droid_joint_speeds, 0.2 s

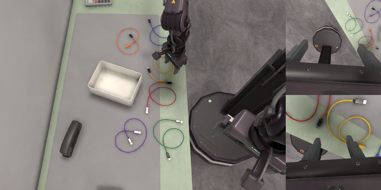R joints 2 92 -56 116 -38 -19 123, 235 -404 77, 1 0 -100, -29 -96 0, 56. L joints 125 -8 -114 67 -78 43 162, 508 -68 448, 0 0 -100, 0 -100 0, 110. Torso joints 931. Camera 707 -175 945, -30 -25 -92, -64 76 0

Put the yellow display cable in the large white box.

[-0.05, -0.36, -0.02, -0.37, 0.01, -0.10, -0.16, 0.49, 0.00, 0.00, 0.00, 0.00, 0.00, 0.00, 0.00, 0.00, 0.000]
